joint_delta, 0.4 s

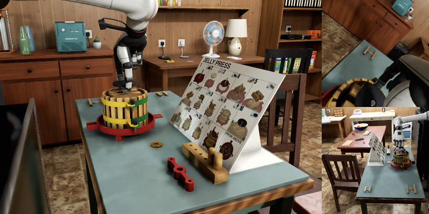R joints 19 38 62 1 110 -142, 678 -74 200, 0 2 -100, 10 100 2, 50, tips 21 18 177, 21 114 178, 9 64 89, -14 61 79, -31 60 72. Torso joints 400. Base. Camera 354 -974 414, 44 84 -31, 89 -46 0

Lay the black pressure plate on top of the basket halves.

R500503514510481500485t501521498i502479498m500500500r500500500l501500500 B500500500
